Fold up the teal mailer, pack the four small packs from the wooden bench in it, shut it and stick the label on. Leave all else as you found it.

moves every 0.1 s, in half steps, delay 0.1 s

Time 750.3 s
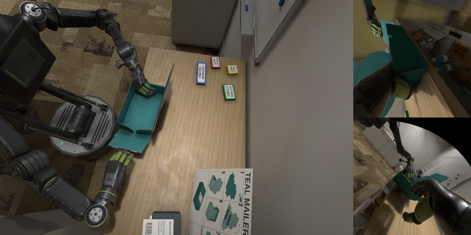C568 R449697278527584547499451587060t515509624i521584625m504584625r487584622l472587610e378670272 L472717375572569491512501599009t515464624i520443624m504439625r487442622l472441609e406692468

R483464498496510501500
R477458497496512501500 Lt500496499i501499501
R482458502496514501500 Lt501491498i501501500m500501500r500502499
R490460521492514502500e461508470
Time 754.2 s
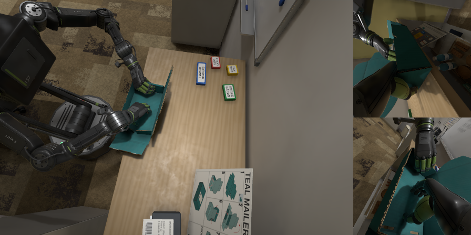C568 R459717337514599497538498592061t515508624i521584625m504584625r487584622l472587610e381685281 L472715376574567491513500599010t515466624i521443624m504439625r487442621l473442609e406692469

Rt502505501 L521500495500510500500t500501500i500496501m500499501r500496500l500495500
Rt502506501 L527500494500512500500t500502500i500496501r500496500l500495500
Rt503506501 L526498496500512500500t500501500i500503500m500504500r500499500l500504500
L518498498500508500500i500504500m500505500r500499500l500504500
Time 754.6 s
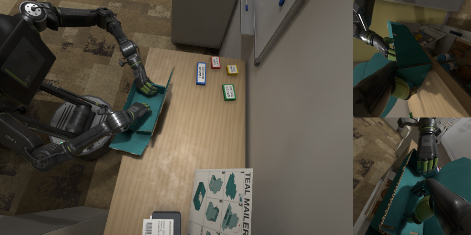C568 R459717337514599497538498592060t514509624i521584625m504584625r487584622l472587610e381685281 L476715375573567486519500598013t515467624i521440625m504438625r487439621l473437609e407690468

L510500500i500504500m500505500l500505500
Li500499500m500505500l500505500
L502502500t500497499i500501499m500501499
Rt503505500 Lt501488497i499506498m501503498r500501500
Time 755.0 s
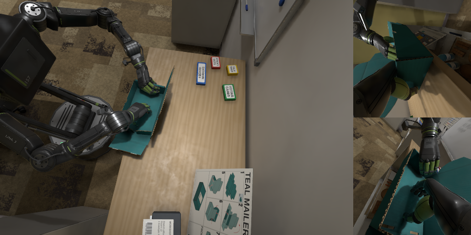C568 R459717337514599497538498592060t514509625i521584625m504584625r487584622l472587610e381685281 L478715375573567483523500597009t515467624i521442625m504443626r487438621l472444609e408689467

L502508502t502480493i499510497m501505497r500502499
L502514502t502479492i499510496m500506497
R498510500t504505500 L502522500i500510496m500506497r500502500l501503499
R499478504 L502530500r500501500
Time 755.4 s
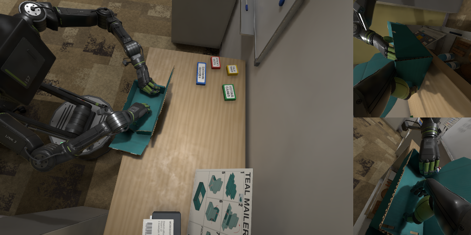C568 R459717337514599497538498592059t514510624i521584625m504584625r487584622l472587610e381685281 L478715375573566483523500597005t514464623i521445624m504444625r487440620l472444610e408690467

R500440508506500499500 L500532502
R498408502505500495500t500499500 L500532502t503480492r500501500l501502500
R492402492505498493500t498496500
R489400480508494488500t497496500
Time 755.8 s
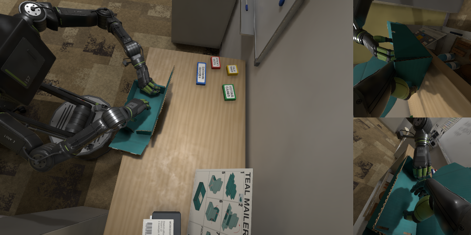C568 R458703338516599499538495593056t518513624i521584625m504584625r487584622l472587610e382679280 L478716375573566483522501597004t514464623i521445624m504444624r487441621l472445610e408690467

R483414461509490484500
R478434437506486480500
R471456416505484476500e448498442
R467472397507482474500
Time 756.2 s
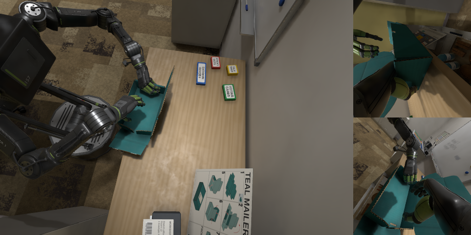C568 R454685327529595506528485595059t515510624i521584625m504584625r487584622l472587610e374676269 L478716375573567483522501597004t514464623i522445624m504444624r487442621l472444610e408690467

R467484387510484479500
R475498385517486494500
R483512387524488507500
R488522390527488510500 L502532502
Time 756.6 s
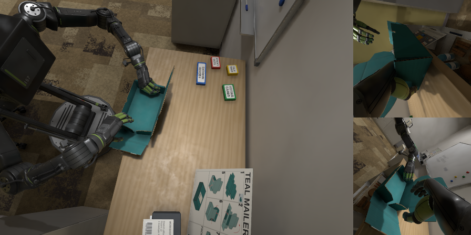C568 R447682303539590520515472595059t515510624i521584625m504584625r487584622l472587610e363679261 L478716375573567483522500597004t514464623i522445624m504444624r487442621l472444610e408690467

R490528400523490509500
R492534416518492506500
R494546436515494505500
R495564452511496502500
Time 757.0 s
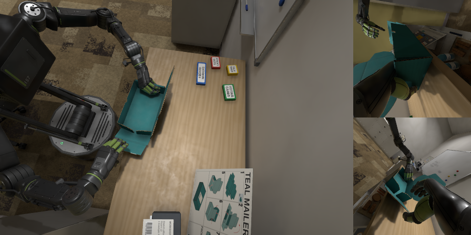C568 R444688283533587538510457590059t515510624i521584625m504584625r487584622l472587610e363680261 L478716375573567483522500597004t514464623i522445624m504444624r487442621l472445610e408690467

R496574464506498501500
R496576472504498501500
R498558482504498501500
R500530492
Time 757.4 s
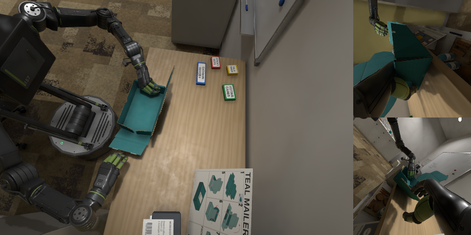C568 R443704275532584544508452587059t515510624i521584625m504584625r487584622l472587610e364684263 L478716375573567483522500597004t514464623i522445624m504444624r487442621l472445610e408690467

hold
L500532502502502500500
hold
hold
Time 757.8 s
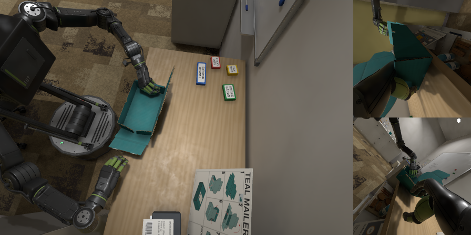C568 R442705275532584544508451587059t515510624i521584625m504584625r487584622l472587610e364684263 L478716375573567483523500597004t514464623i522445624m504445624r487442621l472445610e408690467

hold
R507514521502502500500e493510495
R511526543504502499500
R513522550506502499500
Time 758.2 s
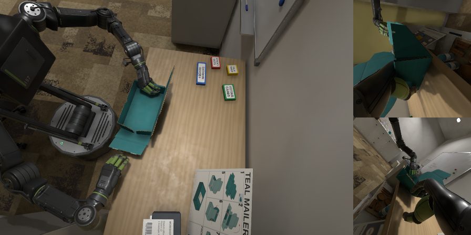C568 R443708279532583545508450586059t515510624i521584625m504584625r487584622l472587610e362687263 L478716375573567483523500597004t514464623i522445624m504445624r487442621l472445610e408690467

R515510550505502497500
R514496546506500499500
R513482542506500499500
R513472540504500499500
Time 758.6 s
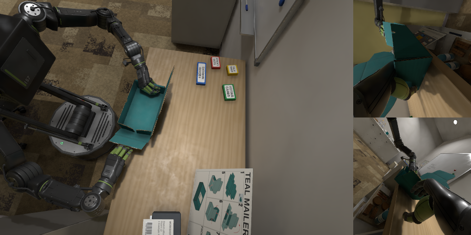C568 R446708288533581548508447584059t515510624i521584625m504584625r487584622l472587610e362690264 L478716375573567483523500597004t514464623i522445624m504445624r487442621l472445610e408690467

R513468538504498499500
R514468538
R515470540502500500500
R514476544
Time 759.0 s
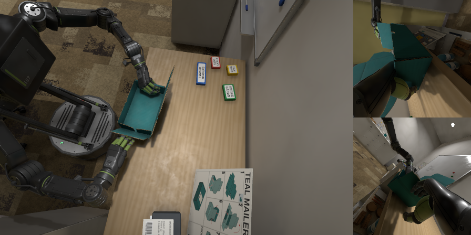C568 R448701297534580550507445583059t515510624i521584625m504584625r487584622l472587610e363691266 L478716375573567483523500597004t514464623i522445624m504445624r487442621l472445610e408690467

R514482546
R514488546e508500507
R514494546l500499500e508500507
R515498548
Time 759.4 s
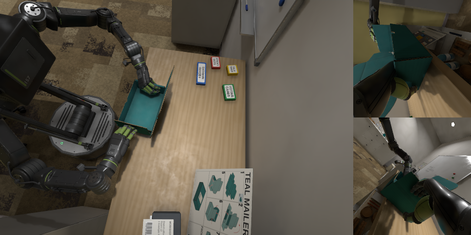C568 R451698308534580550507445583059t515510624i521584625m504584625r487584622l472587610e366691268 L478716375573567483523500597004t514464623i522445624m504445624r487442621l472445610e408690467

R515502550t500502500i500499500r500499500
R515506548t500501500m500499500
R515512548498500500500t500501500i500501500m500499500l500499500
R514522546488504503500i500505500m500498500
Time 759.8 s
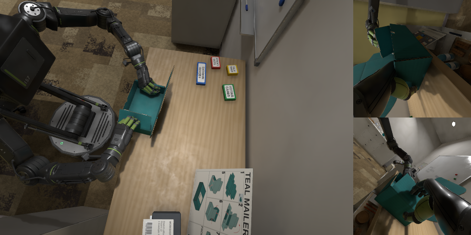C568 R454698318534580550507445583055t515511624i521578625m504583625r487584622l472586610e368693271 L478716375573567483523500597004t513464623i522445624m504445624r487442621l472445610e408690467

R513532542476508503500i500502500m501500500r500497500l500497500
R515532531458512497500t500507500i500497500m500498500
R518528517444516488500t501517498i500489499m500496499r500495500l500496500
R515520505451516482500t502529494i500482498m500492499
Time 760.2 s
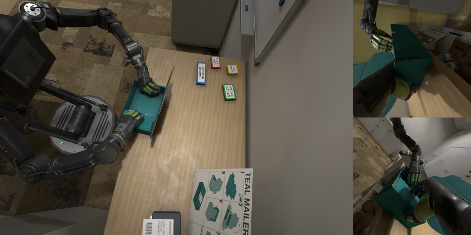C568 R457705324539589521514471595048t516517624i521578625m504581625r487580622l473582610e369690271 L478716375573567483523500597004t513464623i522445624m504445624r487442621l472445610e408690466

R514518499467512479500t502532491i500481496m500491498r500494500l500495500
R514518499475508479500t500527493i500485497m500494499e487498487
R513518501479508480500t500528491i499484496m500491499r500491500l500491500
R513520501484506481500t501526491i499485497m500492499r500492500l500492500
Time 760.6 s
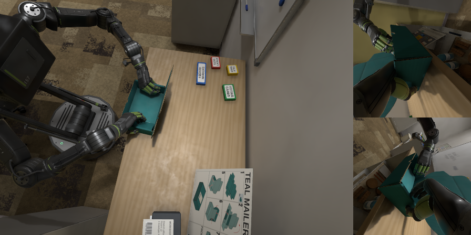C568 R459708321552585500519489598025t516529622i521566623m504573623r487575622l472577610e367689268 L478716375573567484522500598004t513465623i521446624m504445624r487442621l472446610e408690466

R512524499485506481500t502526491i499484496m500492499r500493500l500492500
R512524499486504483500t504526490i500485496m500494499r500494500l500494500
R514526497489504486500t505525490i500485495m500495499 Lm500503499r500501500
R517532494491504488500t505523491m500498500
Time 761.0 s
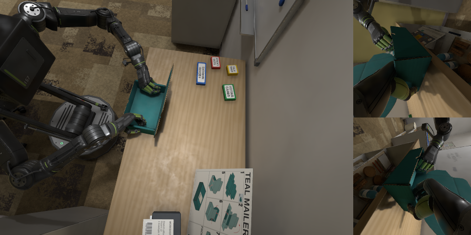C568 R460709320564576488522496597012t514535621i521562624m504563622r487565622l472567610e364690266 L478716375572567485521499598005t513466623i521447624m504446624r487442621l472446609e408690466

R516536490492504490500t505526489i499484495m500499500 L499530496
R516538488490504492500t506529486i499483494m500498499 Lr500501500
R517538486493504495500t506532484i499479493m500495499r500496500l500496499
R517538484496502499500 Li499507497r500501500
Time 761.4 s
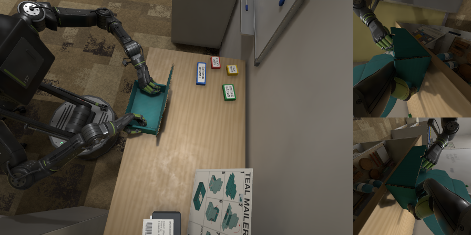C568 R462709320572568483524498597012t513535621i520563623m504561622r487564622l472566610e362692266 L478716376572568486520499598005t513467624i521447624m504447624r487443621l473447609e409690466

R515538484496502501500l500497500 Lr500501500
R515536482
R515536482 Lr500501500
hold
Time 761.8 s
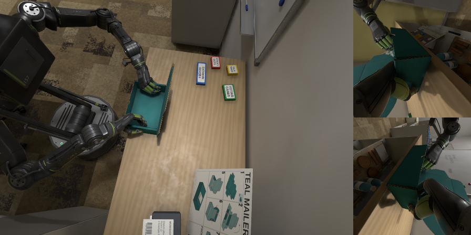C568 R462710320574565484524497597011t512536621i519563624m504562623r487560622l472562609e361693266 L478716375572568486520499598005t513467624i521447624m504447624r487444621l473447609e409690466

Lr500501500
R513536485495504505500
Lr500501500
hold
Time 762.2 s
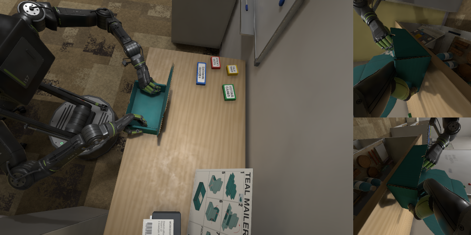C568 R463710320574565483524498597012t512536621i519563624m504562623r487560622l472562609e361693266 L478716375572568486519499598005t513467624i521447624m504447624r487445621l473447609e409690465

Lr500501500
hold
Lr500501500
hold
Lr500501500
R513534483495502507500
R509524486495496507500 Lr500501500
R506514489495492505500
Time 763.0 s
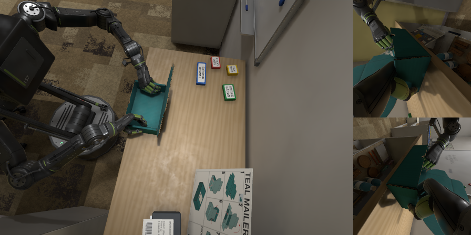C568 R462710320574565484523498597011t512536621i519564624m504562623r487560622l472562609e362693266 L478716375572568486520499598005t513467624i521447624m504447624r487447621l473447609e409690465

R504506491497490505500 Lr500501500
R501500496498490502500 Lr500501500
R502500498
R503500497t506532484i501473490m501492497r500498500l500498500 Lr500502499
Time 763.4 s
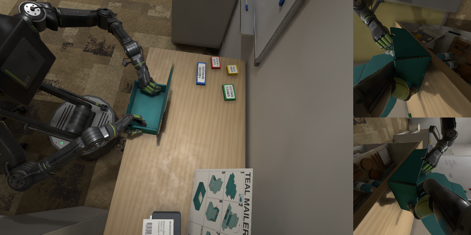C568 R462709319574566489515499599011t514537621i519564625m504562623r488560622l472562609e362692265 L478716375572568486520499598005t513467624i521447624m504447624r487447621l473447609e409690466

hold
hold
Rt505533483r500499500l500499500
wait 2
Rt502518493i503486496m500496499
R506502499498502502500t500499500i500499500m500499500
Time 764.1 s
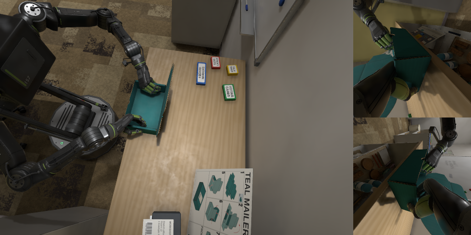C568 R462709319574566489515500599010t514537622i516563625m504561623r487558622l472559609e361691265 L478716375572568486520499598005t513467624i521447624m504447624r487448621l473447609e409689466

Rt500498500i499502500m500502500r500503500l500503500
R506502499500502500500t500500499i499500500m500501500r500501500l500501500
R508506498t500499500i499502500m500502500r500503500l500503500
R512510497t500498500i499503500m500504500r500504500l500504500
